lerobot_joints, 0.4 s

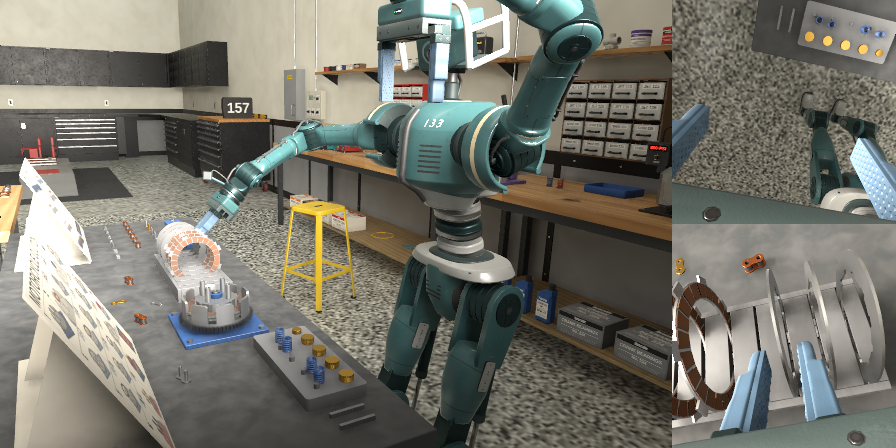R joints 83 72 -103 102 46 -37 54, 562 -383 989, 71 1 -71, 1 -100 0, 22. L joints -22 137 35 67 130 -108 8, 435 408 1361, 0 0 -100, 0 -100 0, 110. Torso joints 476. Base. Camera 878 1043 1355, -45 -86 -23, -89 46 1
{"right_j1.pos": 83.0, "right_j2.pos": 72.0, "right_j3.pos": -102.7, "right_j4.pos": 102.4, "right_j5.pos": 46.3, "right_j6.pos": -36.8, "right_j7.pos": 54.2, "right_grip.pos": 20, "left_j1.pos": -22.2, "left_j2.pos": 137.2, "left_j3.pos": 35.3, "left_j4.pos": 67.3, "left_j5.pos": 129.6, "left_j6.pos": -108.2, "left_j7.pos": 7.8, "left_grip.pos": 100, "t1.pos": 476.1, "forward.pos": 0.0, "left.pos": 0.0, "turn_left.pos": 0.0}

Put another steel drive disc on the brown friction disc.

{"right_j1.pos": 83.0, "right_j2.pos": 72.0, "right_j3.pos": -102.7, "right_j4.pos": 102.4, "right_j5.pos": 46.3, "right_j6.pos": -36.9, "right_j7.pos": 54.2, "right_grip.pos": 0, "left_j1.pos": -22.2, "left_j2.pos": 137.2, "left_j3.pos": 35.3, "left_j4.pos": 67.3, "left_j5.pos": 129.6, "left_j6.pos": -108.2, "left_j7.pos": 7.8, "left_grip.pos": 100, "t1.pos": 476.1, "forward.pos": 0.0, "left.pos": 0.0, "turn_left.pos": 0.0}
